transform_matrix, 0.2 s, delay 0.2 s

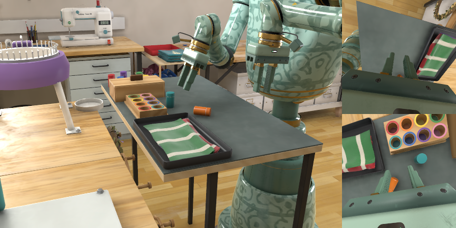R 436 -4 101, 39 1 -92, 0 -100 -1, 44. L 309 259 152, 9 0 -100, 100 0 9, 24. Base. Camera 884 1049 427, -33 -87 -35, -94 35 1
right matrix: 0.922 -0.002 0.388 0.436 -0.005 -1.000 0.007 -0.004 0.388 -0.008 -0.922 0.101; gripper: 0.044
left matrix: 0.001 0.996 0.093 0.309 1.000 -0.001 0.004 0.259 0.004 0.093 -0.996 0.152; gripper: 0.024
base: 0.000 0.000 0.000

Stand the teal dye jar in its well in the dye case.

right matrix: 0.922 -0.002 0.388 0.442 -0.005 -1.000 0.007 -0.030 0.388 -0.009 -0.922 0.097
left matrix: 0.001 0.996 0.092 0.309 1.000 -0.001 0.004 0.259 0.004 0.092 -0.996 0.152
